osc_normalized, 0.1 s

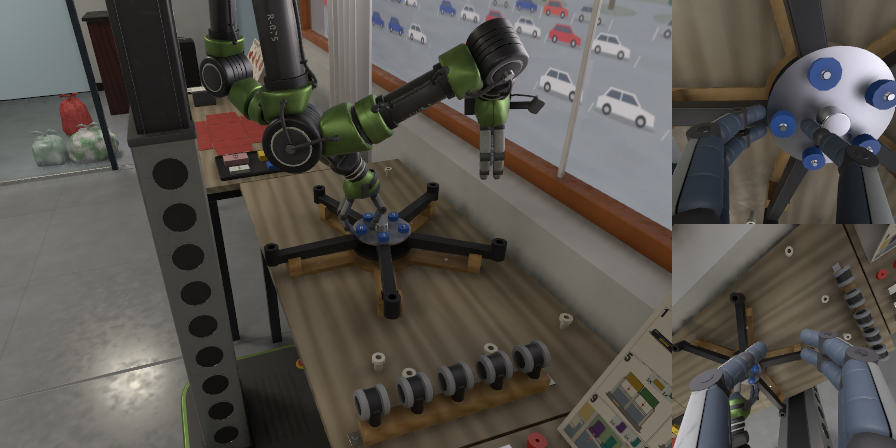R 448 -297 361, 11 1 -99, -50 -87 -6, 36, tips 0 -27 146, 12 26 147, -12 26 147. L 305 -1 97, 0 0 -100, 99 -12 0, 37, tips 0 27 146, 12 -28 146, -12 -26 146. Base. Camera -84 -1025 740, 26 83 -50, 95 -32 -3

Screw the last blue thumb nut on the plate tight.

[0.000, 0.000, 0.000, 0.000, 0.000, 0.000, 0.43, 0.000, 0.000, 0.000, 0.000, 0.000, 0.000, 0.000, 0.000, 0.000, 0.000, 0.002, 0.013, 0.000, 0.001, 0.087, 0.41, 0.000, 0.000, 0.000, 0.000, 0.006, 0.000, 0.000, 0.000, 0.000, 0.000, 0.000, 0.000]
